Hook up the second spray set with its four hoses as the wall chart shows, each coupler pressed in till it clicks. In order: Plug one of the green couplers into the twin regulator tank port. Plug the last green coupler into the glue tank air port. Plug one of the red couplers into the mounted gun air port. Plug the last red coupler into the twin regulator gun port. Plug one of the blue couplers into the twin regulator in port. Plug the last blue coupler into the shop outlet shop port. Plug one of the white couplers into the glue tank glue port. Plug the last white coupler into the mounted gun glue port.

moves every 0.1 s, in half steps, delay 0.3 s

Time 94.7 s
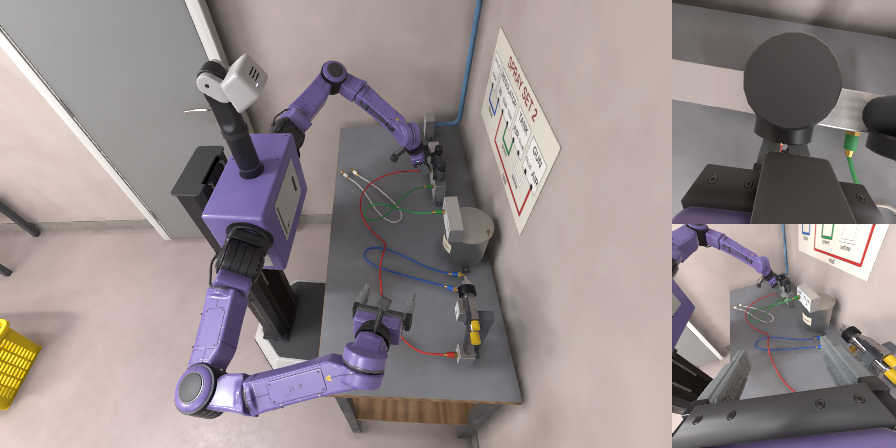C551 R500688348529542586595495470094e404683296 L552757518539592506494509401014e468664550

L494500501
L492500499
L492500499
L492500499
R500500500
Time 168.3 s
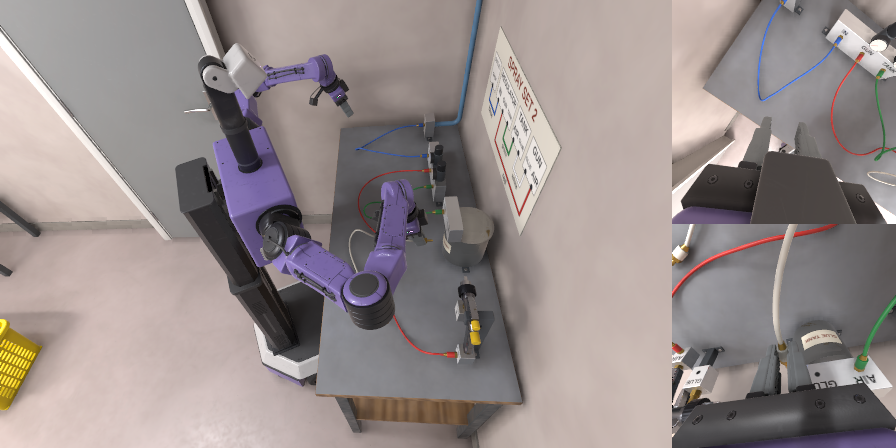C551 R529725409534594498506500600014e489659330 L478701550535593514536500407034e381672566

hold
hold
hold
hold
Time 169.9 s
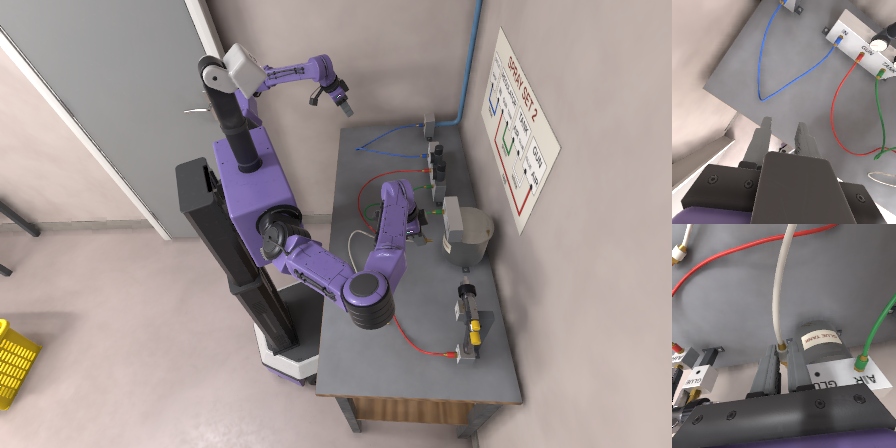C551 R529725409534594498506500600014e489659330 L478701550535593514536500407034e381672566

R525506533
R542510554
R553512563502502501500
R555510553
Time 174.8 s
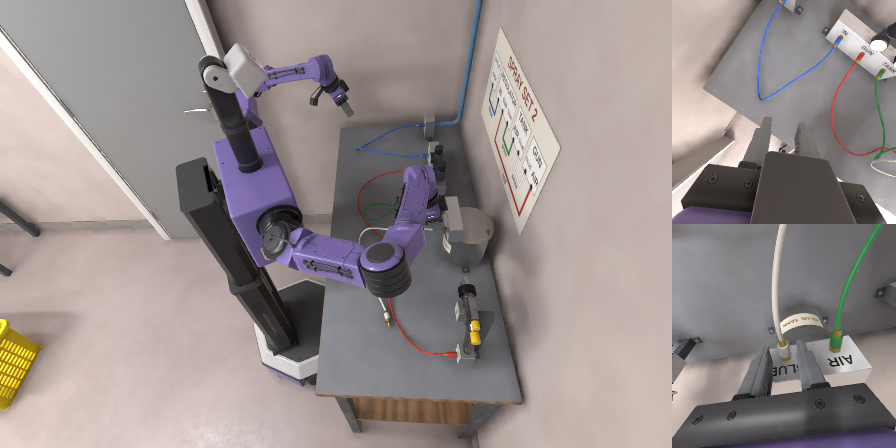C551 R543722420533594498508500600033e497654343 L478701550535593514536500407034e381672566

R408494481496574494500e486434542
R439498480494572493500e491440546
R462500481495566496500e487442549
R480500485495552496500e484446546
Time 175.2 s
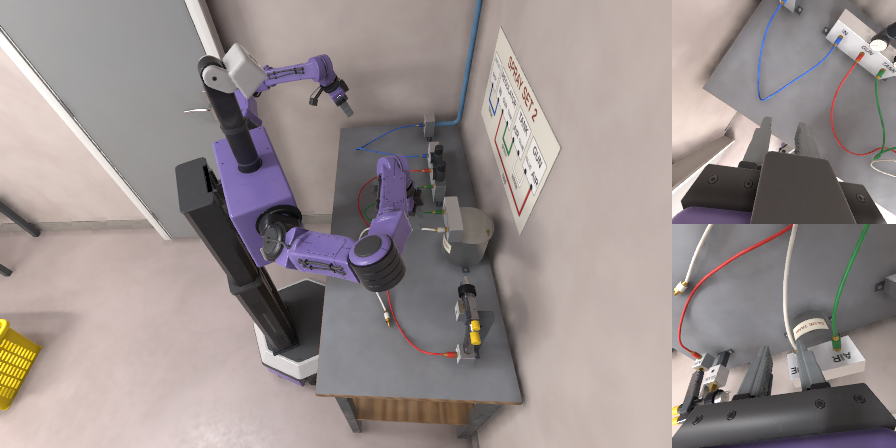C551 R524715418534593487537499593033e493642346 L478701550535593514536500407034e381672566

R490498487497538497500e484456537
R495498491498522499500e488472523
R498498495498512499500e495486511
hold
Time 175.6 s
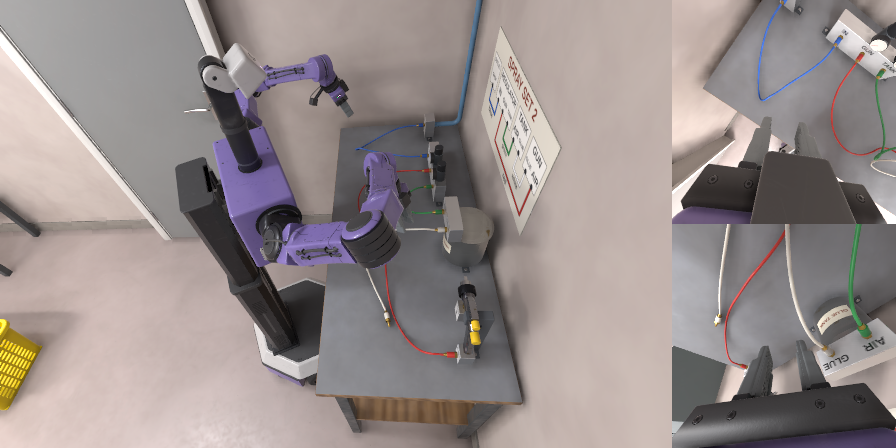C551 R518715416531592475564500577033e492636351 L478701550535593514536500407034e381672566

hold
hold
hold
B500500496
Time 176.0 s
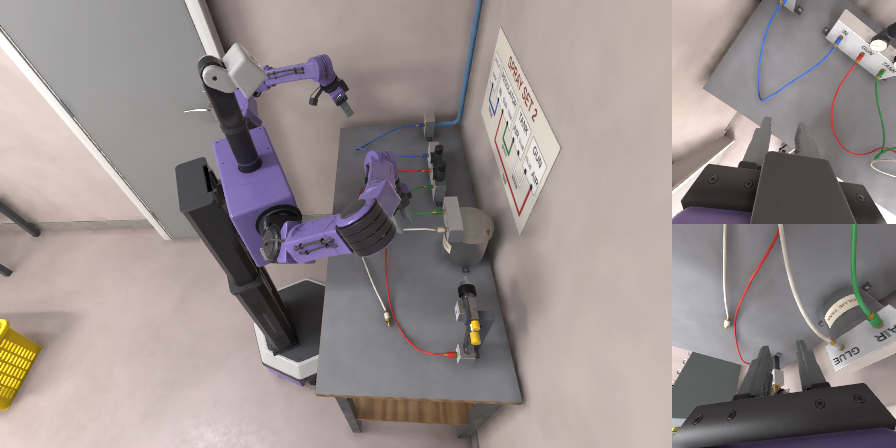C551 R517715415529591471572500570033e490632354 L478701550535593514536500407034e381672566

B500500485
B500500468
L503498497 B500500452
R501502496 L504498495 B500500439
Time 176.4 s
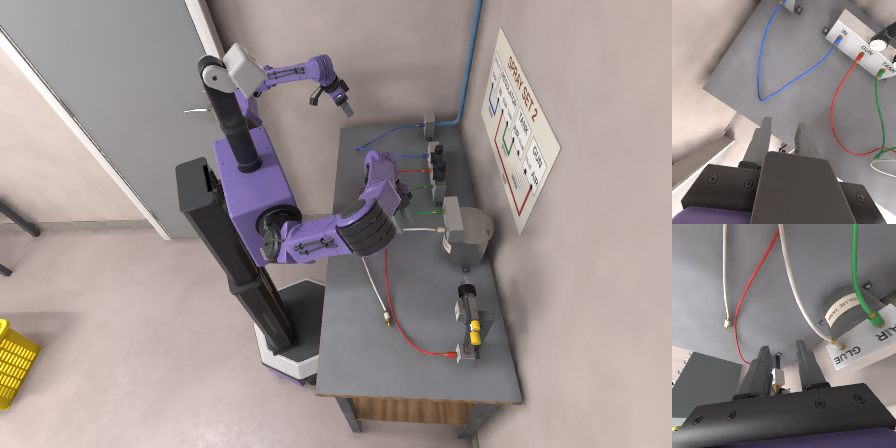C551 R517715414529591470572500569033e490632354 L479701550535593513535500406034e381672566

R499502496 B500500430
R499500496 B500500426
L500500498 B500500426
B500500431
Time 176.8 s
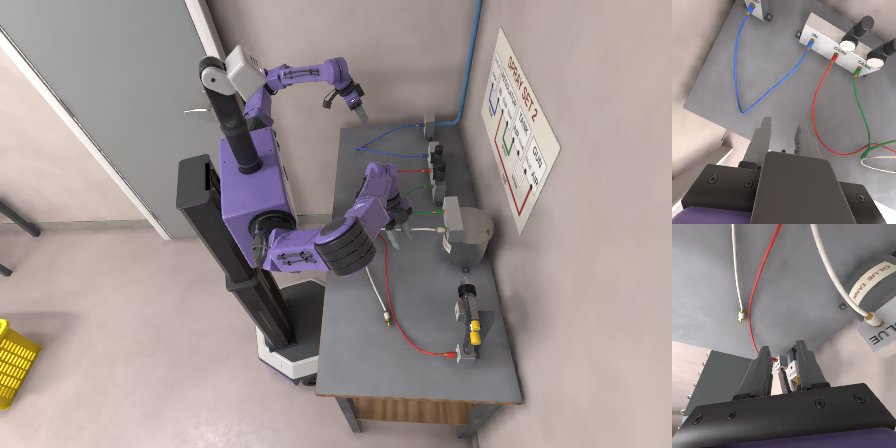C551 R513715395523591466583500556033e476632340 L498701535537593507519500402034e405671567

B500500440
B500500453
R500500502 L498500502 B500500468
R500500504 L498500504 B500500485
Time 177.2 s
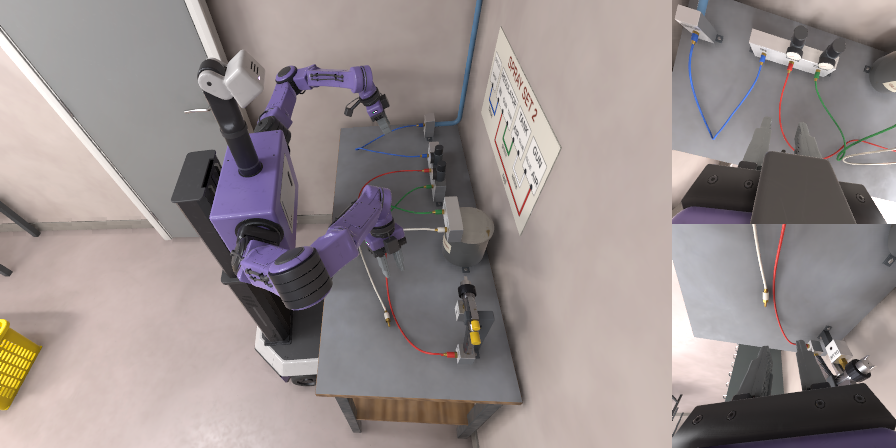C551 R503715373516591462592500539033e456632326 L517701514538593500500500400034e432671564

L496500506
hold
hold
R500500500
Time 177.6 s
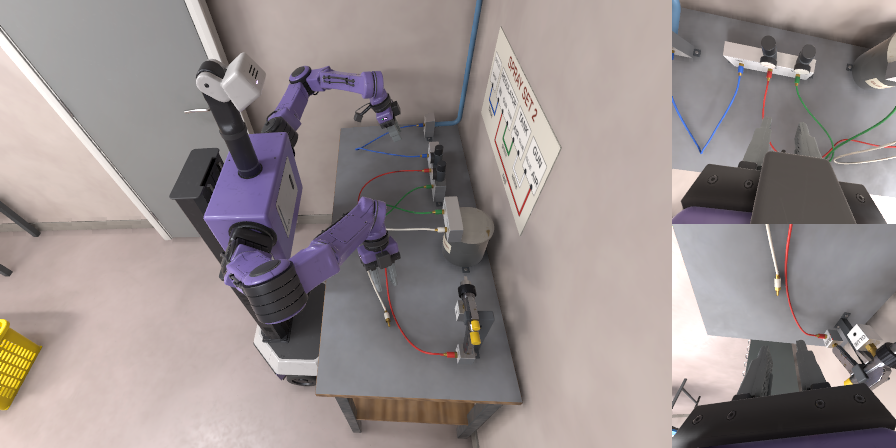C551 R500715367514591461594500533033e450632323 L521701507538593498494500400034e439671562

hold
hold
hold
R500518502500504500490e506494512
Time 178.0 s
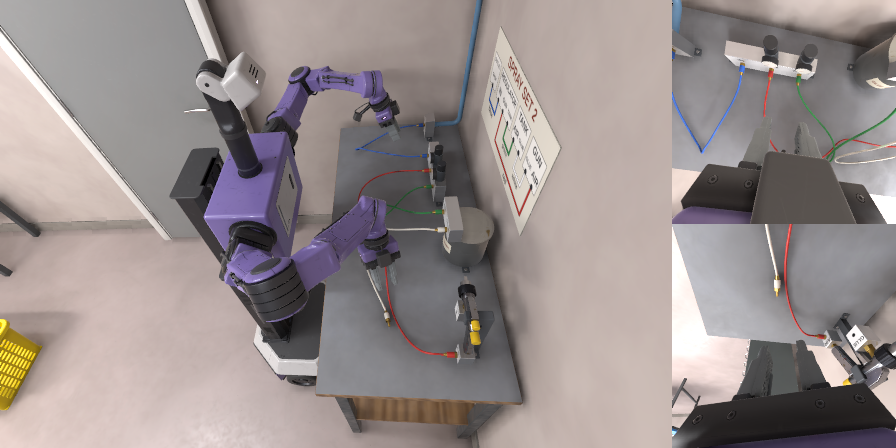C551 R500715368514591461594500534033e450632324 L521701507538593498494500400034e439672562

R500540502500506500500e516486528
R500572502498512500500e531476556
R498598502498516500500e545472579
R498620504498520498500e559478603
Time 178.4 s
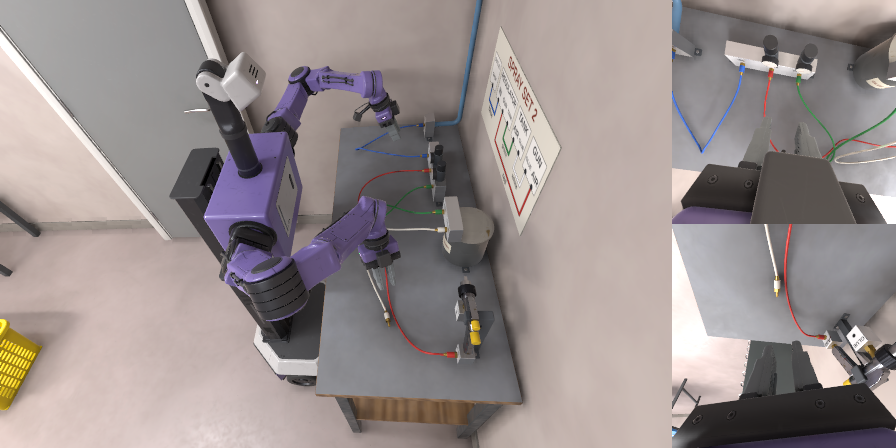C551 R500717368513591461595500532023e451632325 L521701507538593498494500400034e439672562

R498632504498524498500e570486623
R498632504498522498500e570496645
R498622502498522498500e564506653
R498600502498518498500e550512635
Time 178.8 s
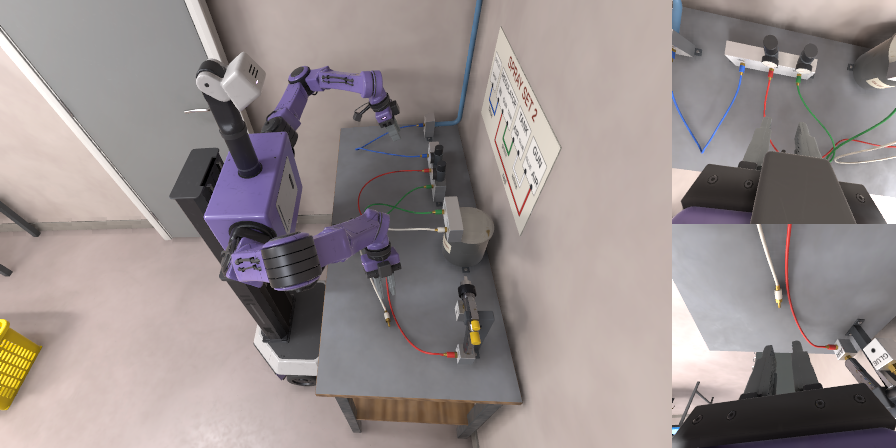C551 R500731368510590459597500524023e457628335 L521701507538593498494500400034e439671562

R500576502500514498500e535518606
R500546502
hold
hold
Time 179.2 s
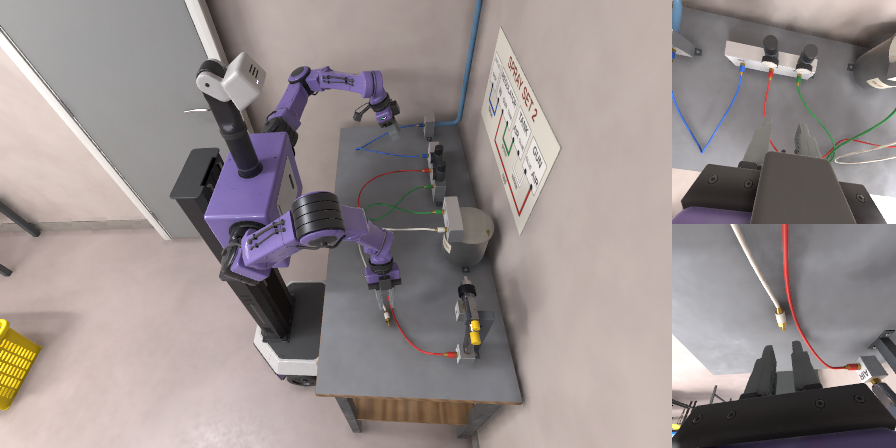C551 R499752369505590456599500512023e469629362 L521701508538593498494500400034e439671562

hold
hold
hold
R498514498500498500500e504504518
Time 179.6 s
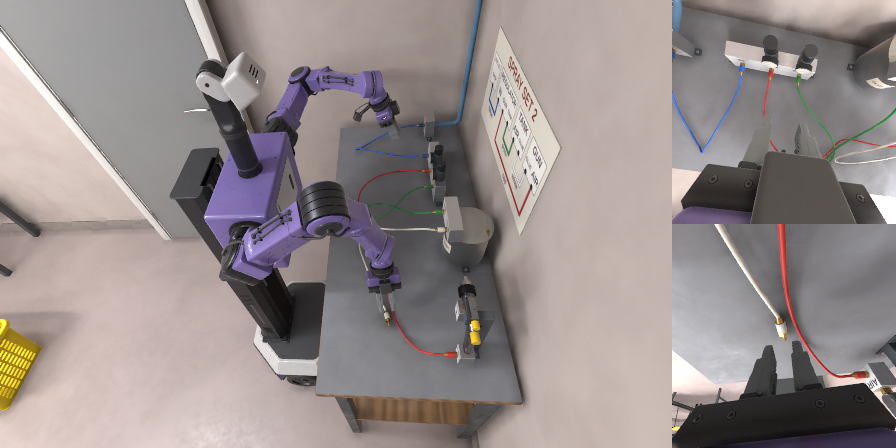C551 R499755369505590456599500510023e470630366 L521701507538593498494500400034e439672562

R496528496502496500500e508510536
R496544494e515518552
R496550496502496500500e517524556
R498546498e517526548
R498540498e514526534
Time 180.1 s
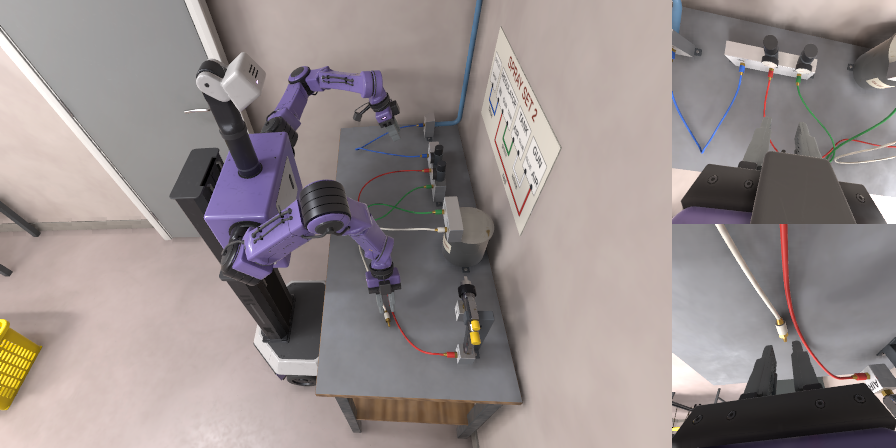C551 R499756368505590456599500511023e470631368 L521701507538593498494500400034e439672562

R500534500e514524522
R498530500e512522514
R500520500e510516510
Re504508504
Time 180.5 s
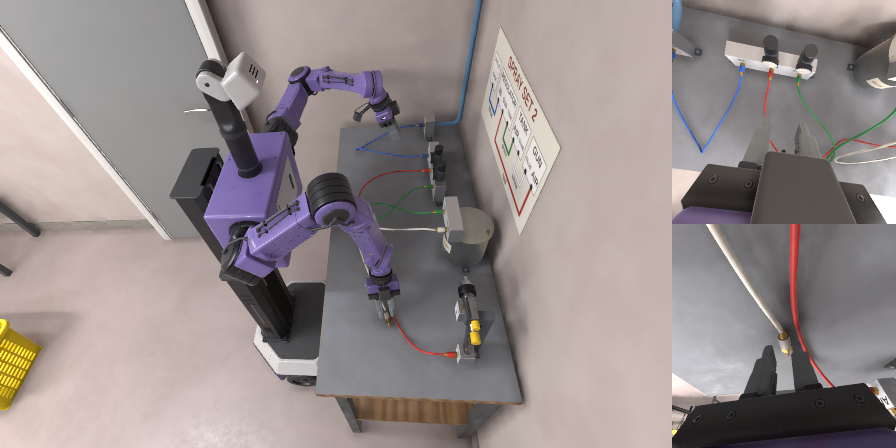C551 R499764368506590457599500513023e474636376 L521701508538593498494500400034e439672562

hold
hold
hold
hold
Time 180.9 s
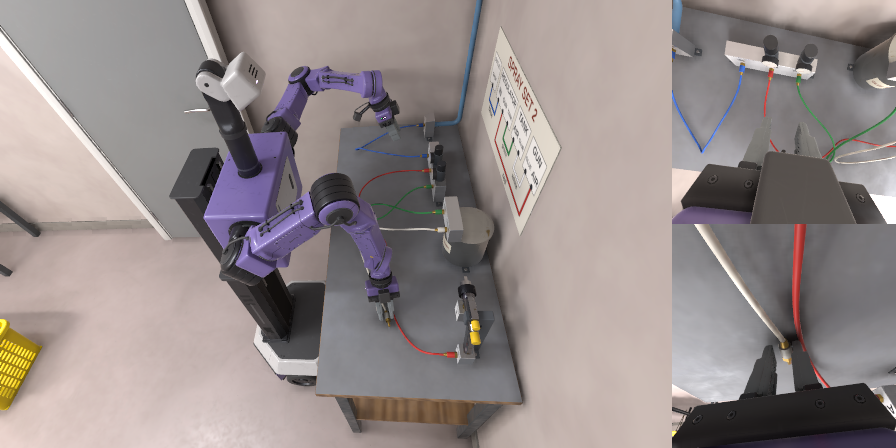C551 R499767368506590457599499513023e474637378 L520701508538593498494500400034e439672562

R500506500500500502495
hold
hold
R500500500
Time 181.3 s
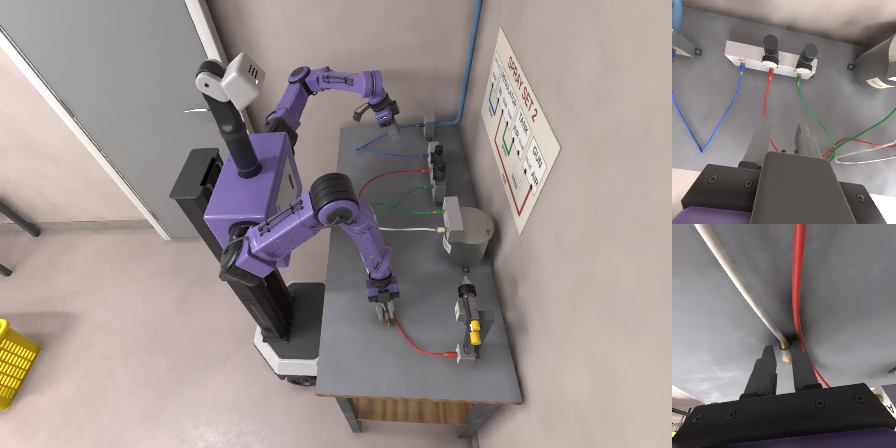C551 R499767368506590457599499513022e474637378 L520701508538593498494500400034e439672562

hold
hold
hold
hold
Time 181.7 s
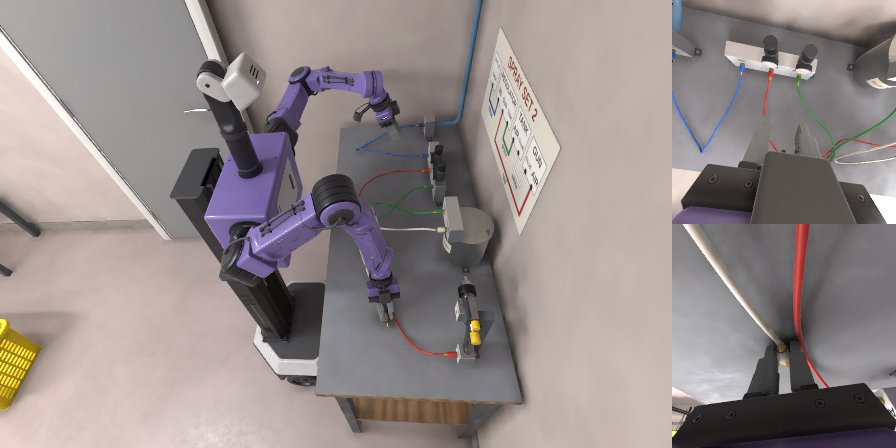C551 R499768368506590457599500513018e475638377 L521701507538593498494500400034e439672562

R500500498502500500482
hold
hold
R500500500
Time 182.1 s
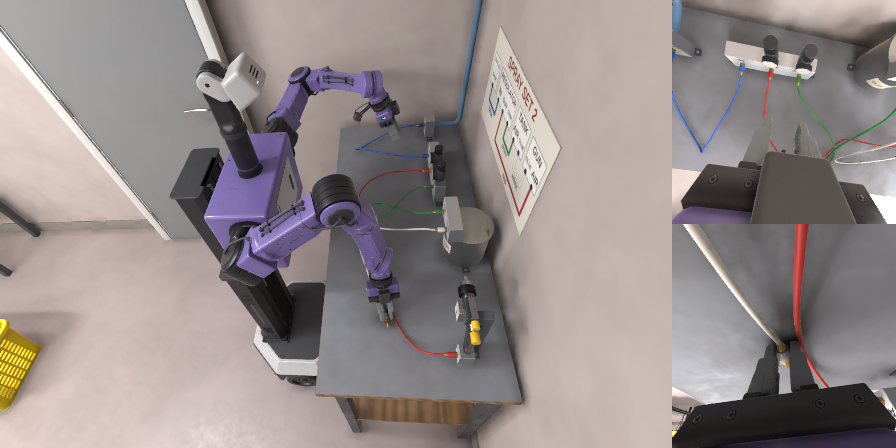C551 R499768368506590457599500513015e475638377 L521701507538593498494500400034e439672562

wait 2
R500480500
R500456500500498500500e476464500
R506420496500490500500e452436497
R512392490500480500500e432416493
